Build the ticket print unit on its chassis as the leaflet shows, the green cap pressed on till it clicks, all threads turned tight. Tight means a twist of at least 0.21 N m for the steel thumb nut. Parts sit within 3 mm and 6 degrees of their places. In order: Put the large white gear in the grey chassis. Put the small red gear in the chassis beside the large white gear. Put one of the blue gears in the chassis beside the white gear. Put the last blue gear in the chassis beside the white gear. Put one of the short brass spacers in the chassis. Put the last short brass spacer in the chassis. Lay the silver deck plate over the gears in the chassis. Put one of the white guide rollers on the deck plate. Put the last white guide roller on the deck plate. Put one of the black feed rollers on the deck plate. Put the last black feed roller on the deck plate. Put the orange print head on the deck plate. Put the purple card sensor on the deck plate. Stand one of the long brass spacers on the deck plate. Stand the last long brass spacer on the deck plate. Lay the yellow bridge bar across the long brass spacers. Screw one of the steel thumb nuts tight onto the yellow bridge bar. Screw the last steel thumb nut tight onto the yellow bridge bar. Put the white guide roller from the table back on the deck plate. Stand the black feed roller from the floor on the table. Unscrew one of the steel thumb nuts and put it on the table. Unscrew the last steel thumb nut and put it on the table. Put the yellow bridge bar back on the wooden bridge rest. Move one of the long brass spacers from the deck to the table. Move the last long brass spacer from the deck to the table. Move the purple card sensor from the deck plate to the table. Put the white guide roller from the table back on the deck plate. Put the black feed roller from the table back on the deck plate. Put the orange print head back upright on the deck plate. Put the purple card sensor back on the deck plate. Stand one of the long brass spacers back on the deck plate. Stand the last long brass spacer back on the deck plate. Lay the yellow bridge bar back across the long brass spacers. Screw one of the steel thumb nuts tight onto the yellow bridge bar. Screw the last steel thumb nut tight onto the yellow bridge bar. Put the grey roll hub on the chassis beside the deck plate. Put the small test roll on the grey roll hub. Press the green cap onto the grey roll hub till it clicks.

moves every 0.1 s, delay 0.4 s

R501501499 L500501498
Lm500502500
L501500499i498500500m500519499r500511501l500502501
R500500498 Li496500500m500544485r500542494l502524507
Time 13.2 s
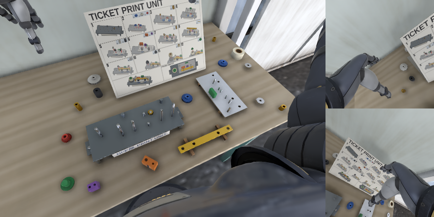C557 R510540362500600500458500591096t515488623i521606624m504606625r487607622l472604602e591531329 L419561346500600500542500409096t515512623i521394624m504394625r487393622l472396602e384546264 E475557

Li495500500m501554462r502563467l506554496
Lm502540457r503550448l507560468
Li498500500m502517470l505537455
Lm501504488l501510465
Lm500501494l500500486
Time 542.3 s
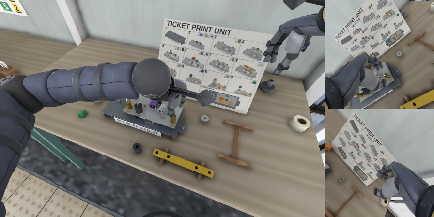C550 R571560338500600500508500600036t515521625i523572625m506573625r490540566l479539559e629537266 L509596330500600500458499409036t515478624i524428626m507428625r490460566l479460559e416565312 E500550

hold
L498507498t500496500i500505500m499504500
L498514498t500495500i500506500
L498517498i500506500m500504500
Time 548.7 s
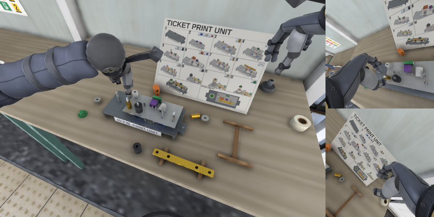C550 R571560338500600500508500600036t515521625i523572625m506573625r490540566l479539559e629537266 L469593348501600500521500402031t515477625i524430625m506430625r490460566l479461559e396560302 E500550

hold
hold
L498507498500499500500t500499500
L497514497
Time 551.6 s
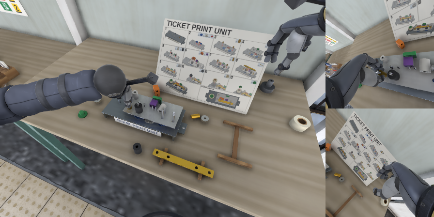C550 R571560338500600500508500600036t515521625i523572625m506573625r490540566l479539559e629537266 L467609348500600500521500402009t515464624i524441625m506441625r490460561l479460555e392568298 E500550

Lr500499498l500499499
L499500499
L499500500
hold
Lm500507497r500499499l500499499
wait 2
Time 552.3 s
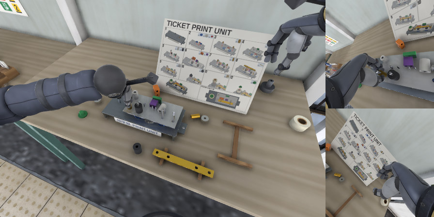C550 R571560338500600500508500600036t515521625i523572625m506573625r490540566l479539559e629537266 L467609348500600500521500402008t515464624i524441625m505441625r490458557l478459552e392568299 E500550

L499494499
L499487499
L499482499
L499481499e511487510
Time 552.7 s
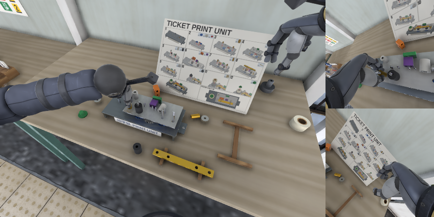C550 R571560338500600500508500600036t515521625i523572625m506573625r490540566l479539559e629537266 L467608348500600500521500402008t515464624i524441625m505441625r490457556l478458551e392568299 E500550

L499481499
L499481499
R498500499 L499481499
L499481499
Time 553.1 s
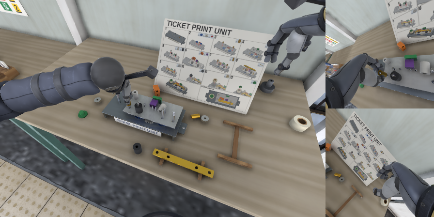C550 R571560338500600500508500600036t515521625i523572625m506573625r490540566l479539559e629537266 L467603348500600500521500402008t515464624i524441625m505441625r490457556l478458551e393566299 E500550

L498480500
L495481503
L486488514
L477496526
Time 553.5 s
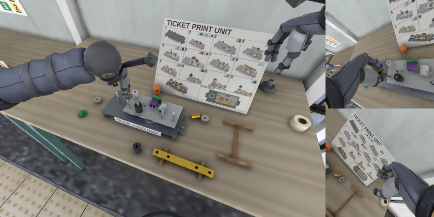C550 R571559338500600500508500600036t515521625i523572625m506573625r490540566l479539559e629537266 L467595348500600500521500402008t515464624i524441625m505441625r490457556l478458551e393561300 E500550

L471508534
L470518536e498504498
L470523535
L471523535
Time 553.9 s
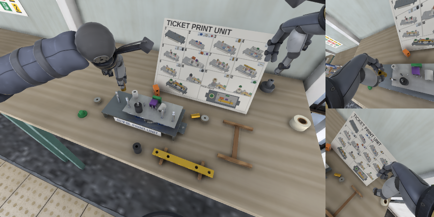C550 R571559338500600500508500600036t515521625i523572625m506573625r490540566l479539559e629537266 L465587351500600500521500402008t515464624i524441625m505441625r490457556l478458551e392558300 E500550

L471526534
L472527533
L474529530t504484494i498509496
L478530526
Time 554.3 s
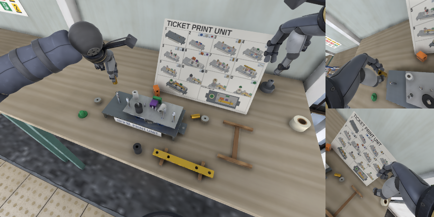C550 R571560338500600500508500600036t515521625i523572625m506573625r490540566l479539559e629537266 L452594368500600499521499402008t515464624i524441625m505441625r490457556l478458551e389560297 E500550

L483533519
L489532513
L494528506e511508507
L497520501
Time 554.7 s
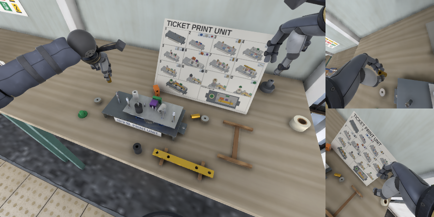C550 R571560338500600500508500600036t515521625i523572625m506573625r490540566l479539559e629537266 L440605382500600499521499402008t515464624i524441625m505441625r490457556l478458551e389564296 E500550

L499510499
L499504498501500500500
hold
hold
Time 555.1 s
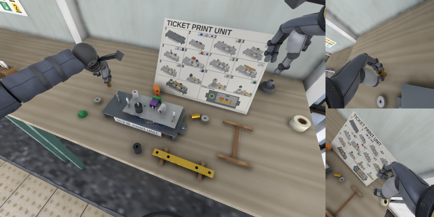C550 R571560338500600500508500600036t515521625i523572625m506573625r490540566l479539559e629537266 L437617388500600499521499402008t516463624i524440625m505441625r490457556l478458551e390568297 E500550

L500504498502500500500t502485495i497510497
L500508498503500501500
L499510498
L499508499501500501500
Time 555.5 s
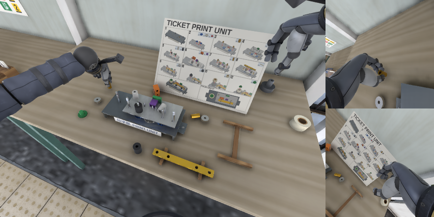C550 R571559338500600500508500600036t515521625i523572625m506573625r490540566l479539559e629537266 L436619388500600500521500402008t516463624i524440625m505441625r490457556l478458551e390569296 E500550

L499505499
hold
hold
L499500498t502488496i499508497m500505498
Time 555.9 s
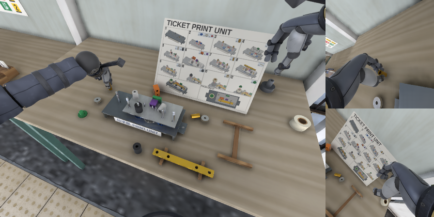C550 R571559338500600500508500600036t515521625i523572625m506573625r490540566l479539559e629537266 L436622388499600503521503402008t515464624i524440625m505441625r490457556l478458551e390570296 E500550

Lt501496499i500503499m500502499
Lt500501500i500499500m500499500
Lt500502500i499498500m500498500
Lt500503500i499497500m500497500
Lt500504500i500496500m500496500
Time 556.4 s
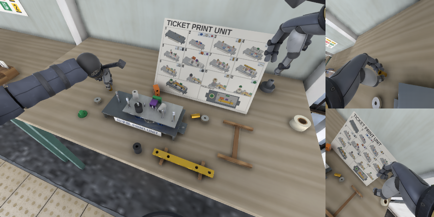C550 R571559338500600500508500600036t515521625i523572625m506573625r490540566l479539559e629537266 L436623388498600503521504402008t515464624i524440625m505441625r490457556l478458551e390571296 E500550

L499501499t500506500i500495500m500494500r500500503l500502503
Li500497500m501496500r500501504
Lr500502507l501502506
Lr500501504l501500504
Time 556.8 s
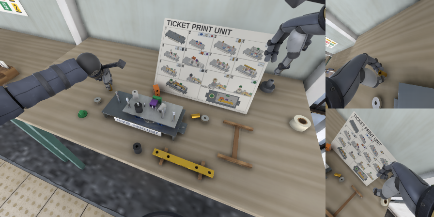C550 R571559338500600500508500600036t515521625i523572625m506573625r490540566l479539559e629537266 L436623388498600503521504402015t515467624i523437625m505438625r490457556l478458551e390571296 E500550

Lr499499503l501500502
Lr500500502l500500502
Lr500500502
Ll500500502
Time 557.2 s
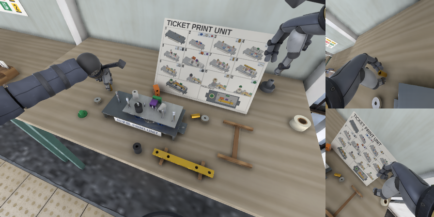C550 R571559338500600500508500600036t515521625i523572625m506573625r490540566l479539559e629537266 L436623388498600503521504402024t515472624i524434625m506433625r490459562l478460556e390571296 E500550

Lr500501501
Lr500501501l500500501
Lr500501501
L499499499l501501501
L499492499
L499485499
L499483498
L499486498
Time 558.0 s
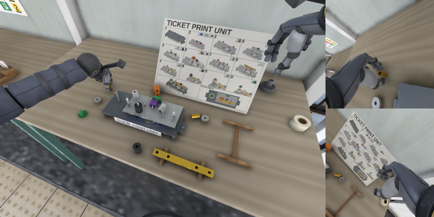C550 R571559338500600500508500600036t515521625i523572625m506573625r490540566l479539559e629537266 L437623388498600503521504402024t515473624i524434625m506433625r490460565l478460559e390571296 E500550

L499491499
hold
hold
hold
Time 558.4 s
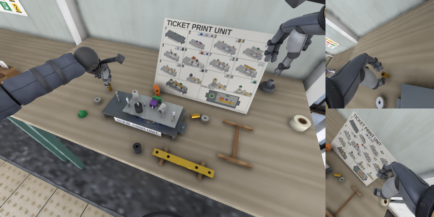C550 R571559338500600500508500600036t515521625i523572625m506573625r490540566l479539559e629537266 L437617388498600503521504402024t515473624i524434625m506433625r490460566l479461560e390569296 E500550

hold
L499501498
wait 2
L499501498
Lt500505501i500494502m500504498
Lt500516502i498481502m499516486
L498501499t500529501i495470501m499521470
Lt501532498i496470497m500517460
Lt501524497i494481496m501507467
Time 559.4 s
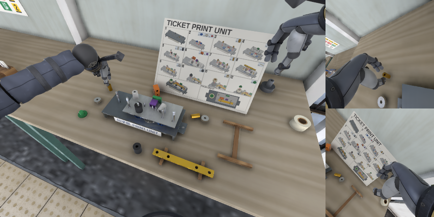C550 R571559338500600500508500600036t515521625i523572625m506573625r490540566l479539559e629537266 L437615388498600503521504402024t515473624i524434625m506433625r490460566l479461560e389568296 E500550

Lm501502484
Li497495498m500501494
Lm500499497
Lm500499497
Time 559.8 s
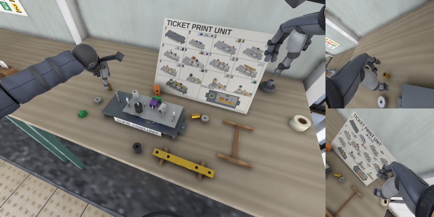C550 R571559338500600500508500600036t515521625i523572625m506573625r490540566l479539559e629537266 L437615388498600503521504402049t515494626i520407628m505453601r490460566l479461560e389568296 E500550

hold
hold
hold
hold
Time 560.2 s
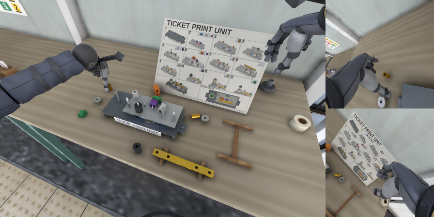C550 R571559338500600500508500600036t515521625i523572625m506573625r490540566l479539559e629537266 L436615388498600503521504402071t516512623i515396624m506457575r490460566l479461560e389568296 E500550

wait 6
L499491498t500494502i500502501
L500480498t500484501i500511501
L503467496500501499500i500512501
L509460492500503499500t500490500i500512500e507480510
L520461484500507500500t499490500i499511500
L529468477499511500500t499487500i499511500
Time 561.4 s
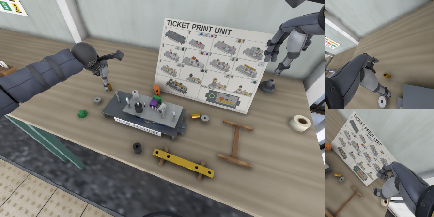C550 R571559338500600500508500600036t515521625i523572625m506573625r490540566l479539559e629537266 L437613387498600503521504402067t515509624i515398625m506456574r490460566l479461560e389568296 E500550

L537481472499514500500t500488500i500511500
L541491470499516500500t500498500i500502500
L543498469499516499500t501493499i501508499m500500498r500500499l500500498
L543499469499516499500t500498500i500503500m501500500r500500501l500500499
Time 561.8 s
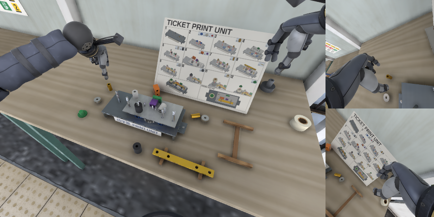C550 R571559338500600500508500600036t515521625i523572625m506573625r490540566l479539559e629536266 L443597383499600503514504401041t515492625i515415626m506456574r490460566l479461560e388561297 E500550

L543500469499516499500t500501500i500501500m500500501r500500501l500500501e519498514
L543499469499516500500t500495499i500506499m500500501r500499500l500499500
L543499469499516500500t500499500i500501500r499500500l500500501
L543500469498516500500i500499500r499500500
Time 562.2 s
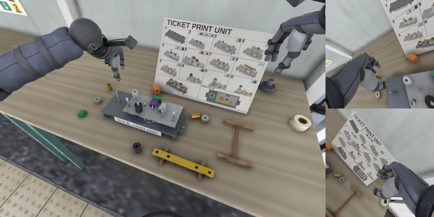C550 R571559338500600500508500600036t515521625i523572625m506573625r490540566l479539559e629536266 L461592371500600503491502400027t515482624i515424625m506456573r490460565l479461559e390560298 E500550

L541503470499514499500r500501500
L539508471499511499500t500501500
L532516475499508500500
L524522482r500499500
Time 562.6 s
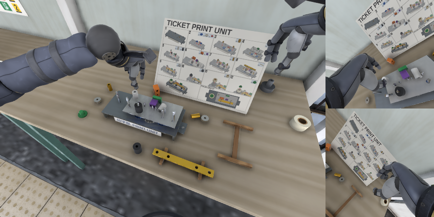C550 R571559338500600500508500600036t515521625i523572625m506573625r490540566l479539559e629537266 L480592358500600501468501405024t515480624i515427625m506457574r490460566l479461560e395560302 E500550

L513523490500501499500
L504520495e509508503
L499512498
hold
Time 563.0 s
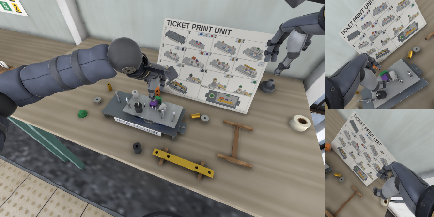C550 R571559338500600500508500600036t515521625i523572625m506573625r490540566l479539559e629537266 L496597347500600500454500411026t515482624i515424625m506457574r490460566l479461560e403562307 E500550

hold
hold
hold
hold
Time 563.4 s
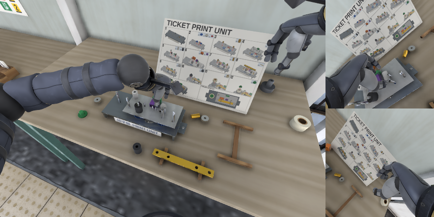C550 R571559338500600500508500600036t515521625i523572625m506573625r490540566l479539559e629537266 L499603346501600500454500411026t515482624i515424625m506457574r490460566l479461560e405566307 E500550

L498500499
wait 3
L498506499
L498513498500500501500
L498516498
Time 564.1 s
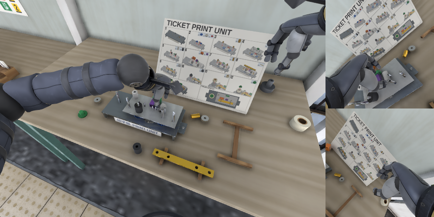C550 R571559338500600500508500600036t515521625i523572625m506573625r490540566l479539559e629537266 L498603346501600500454500411026t515482624i515424625m506457574r490460566l479461560e405566307 E500550

L499515498
L499514498
L499512498
L498507499
hold
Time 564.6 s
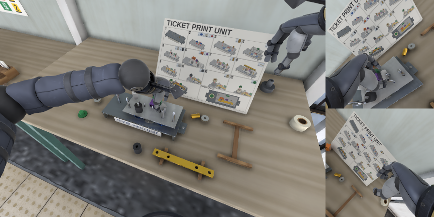C550 R571559338500600500508500600036t515521625i523572625m506573625r490540566l479539559e629537266 L498607345500600499454499411026t515482624i515424625m506457574r490460566l479461560e405568307 E500550

L499501499
hold
hold
hold
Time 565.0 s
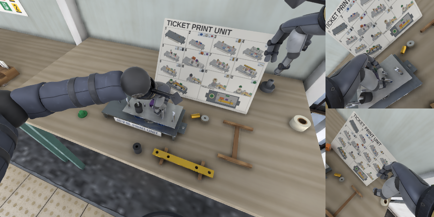C550 R571559338500600500508500600036t515521625i523572625m506573625r490540566l479539559e629537266 L498612345500600499454499411026t515482624i515424625m506457574r490460566l479461560e405571306 E500550

Lt500495500i500504500
hold
Li500504500
Lt500496500i500504500
Lt500496500i500504500
Lt500496500i500504500
Lt500496500i500504500
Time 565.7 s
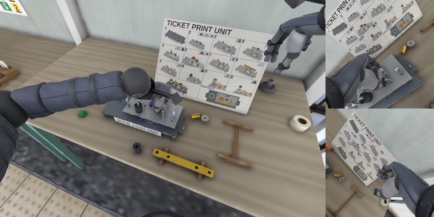C550 R571559338500600500508500600036t515521625i523572625m506573625r490540566l479539559e629537266 L498612345500600500454499411021t515478624i515427625m506457574r490460566l479461560e405571306 E500550

Lt500496500i500505500
Lt500497499i500504499l500500499
Lt501493498i501507498m500500497r500500497l501500497
Lt501490497i502510497
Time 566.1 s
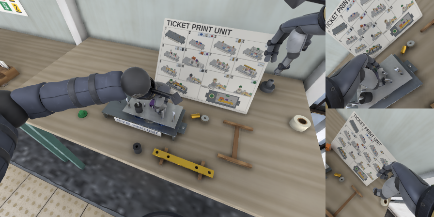C550 R571560338500600500508500600036t515521625i523572625m506573625r490540566l479539559e629537266 L498612345500600500454499411016t515474624i515431625m506457574r490460566l479461560e405571306 E500550

Li501509498m500500497r500500497l501499497
Lt501490498i501510498m500500497r500500497l501500497
Lm500500497l501500498
Lt500493498i501508498m500500497r500500497l500500498
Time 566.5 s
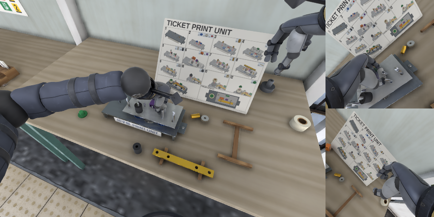C550 R571560338500600500508500600036t515521625i523572625m506573625r490540566l479539559e629537266 L498612345500600500454499411013t515473624i515433625m506456573r490459565l479461559e405571306 E500550

Lt500495499i500505499m500500497r500500497l500500498
Lm500500497l500499498
L498498499m500499498r500499498
L498494499l500499499
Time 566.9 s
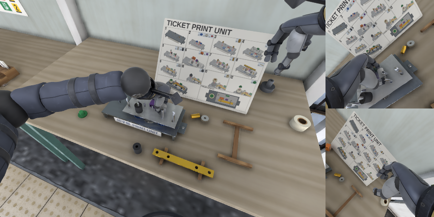C550 R571559338500600500508500600036t515521625i523572625m506573625r490540566l479539559e629537266 L498612345500600500454499411012t515472624i515433625m506456569r490460561l479461555e405571306 E500550

L498489499
L498485499
L499482499
L499481499
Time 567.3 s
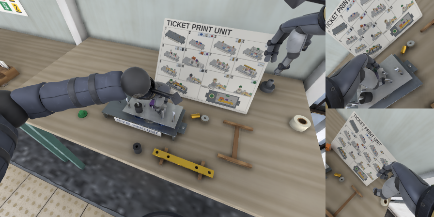C550 R571559338500600500508500600036t515521625i523572625m506573625r490540566l479539559e629537266 L498612345500600500454499411013t515473624i515433625m507456566r490460559l479460553e405571306 E500550

L499481498
L499483499
L499489499
L499495499
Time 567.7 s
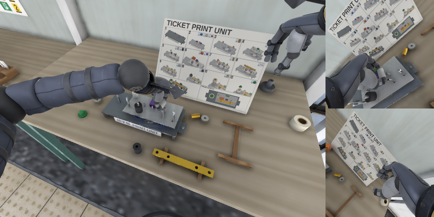C550 R571559338500600500508500600036t515521625i523572625m506573625r490540566l479539559e629537266 L498606346500600500454500411013t515473624i515433625m507455565r490459558l479459552e405568306 E500550

hold
hold
hold
L498490499e507490505
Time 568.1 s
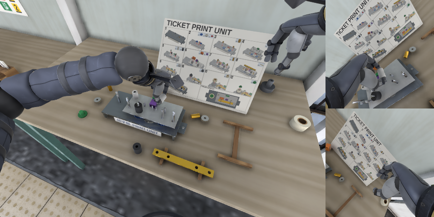C550 R571559338500600500508500600036t515521625i523572625m506573625r490540566l479539559e629537266 L498599346500600500454499411013t515473624i515433625m507455565r490459558l479459552e406564307 E500550

L496480502
L487478515501499500500
L477484528500497500500
L469498537500494500500
L467513541500493499500
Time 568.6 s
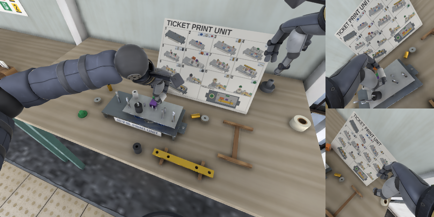C550 R571560338500600500508500600036t515521625i523572625m506573625r490540566l479539559e629537266 L498597345500600499454499411013t515473624i515433625m507455565r490459558l479459552e405563308 E500550

L467522541500492500500t500493498i501507498r499499500
L467522541500492500500t500492498i502508498m500500499r499499499l500499500
L468523540501492500500t500490498i502509498l500499499
L468524540501492499500t500489497i501511497m500500498r500499498e509507504
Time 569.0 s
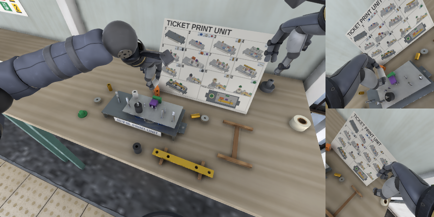C550 R571559338500600500508500600036t515521625i523572625m506573625r490540566l479539559e629537266 L490590356500600500458500409013t515473624i515433625m507455565r490459558l479459552e402559306 E500550

L471529536501493499500t501488497i501512497e511507505
L474532531501494500500t502487496i502514496r500499499
L481536523501496500500t502487497
L487537515501498500500
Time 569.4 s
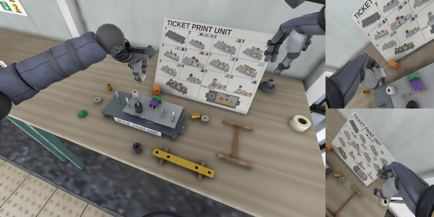C550 R571559338500600500508500600036t515521625i523572625m506573625r490540566l479539559e629537266 L478598372500600499467499405013t515472624i516433625m507455565r490458558l478459552e400563304 E500550

L493532507501499500500
L497524501t501490497i501511497
L499513499t500494499i500507499l500500499
Lt500495499i500505499l501500500
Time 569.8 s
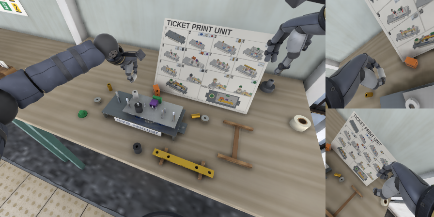C550 R571559338500600500508500600036t515521625i523572625m506573625r490540566l479539559e629537266 L466613388500600499477499403012t515471624i516434625m507455563r490457556l478458551e401568304 E500550

Lt501495499m500500501r500500501
Ll501500501
Lm500500502
hold
